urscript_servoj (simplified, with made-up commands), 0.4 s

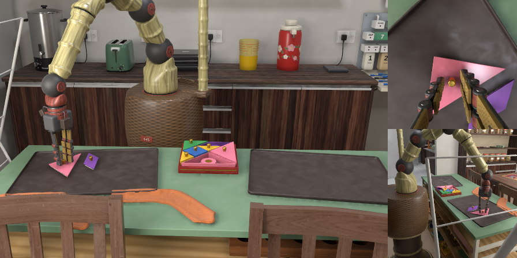R joints 12 30 26 87 0 36 -91, 622 -125 37, 0 0 -100, -98 19 0, 30. Torso joints 215. Base. Camera 1719 811 675, -87 -33 -36, -36 93 0
servoj([0.2108, 0.5297, 0.4553, 1.5259, 0.0039, 0.6271, -1.5915])
rq_move(197)
set_torso([0.215])
set_base([0.000, 0.000, 0.0000])

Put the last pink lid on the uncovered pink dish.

servoj([0.2104, 0.5298, 0.4561, 1.5259, 0.0038, 0.6242, -1.5905])
rq_move(255)
set_base([0.000, 0.000, -0.0001])
